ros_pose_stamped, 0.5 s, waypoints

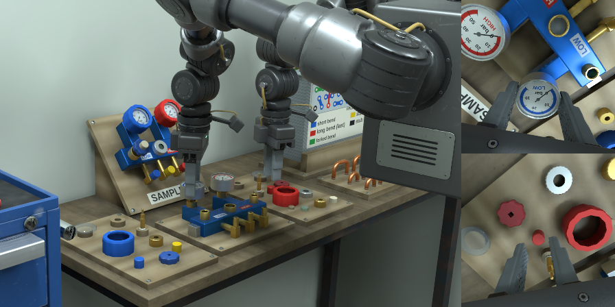R 505 -192 49, 0 0 -100, -86 51 0, 28. L 544 56 73, 0 0 -100, -48 88 0, 49. Base. Camera -340 1237 595, 53 -79 -29, -82 -57 4
right_pose: {position: {x: 0.5047, y: -0.1921, z: 0.0490}, orientation: {x: 0.492, y: -0.870, z: 0.001, w: 0.002}}
right_gripper: {position: 0.0279}
left_pose: {position: {x: 0.5442, y: 0.0555, z: 0.0734}, orientation: {x: -0.249, y: 0.968, z: -0.001, w: 0.002}}
left_gripper: {position: 0.0488}
base: {forward: 0.0000, left: 0.0000, turn_left: 0.000}

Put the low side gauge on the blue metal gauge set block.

right_pose: {position: {x: 0.5049, y: -0.1922, z: 0.0493}, orientation: {x: 0.492, y: -0.870, z: 0.001, w: 0.003}}
left_pose: {position: {x: 0.5443, y: 0.0544, z: 0.0725}, orientation: {x: -0.252, y: 0.968, z: -0.001, w: 0.002}}
left_gripper: {position: 0.0638}
base: {forward: 0.0002, left: 0.0000, turn_left: 0.000}
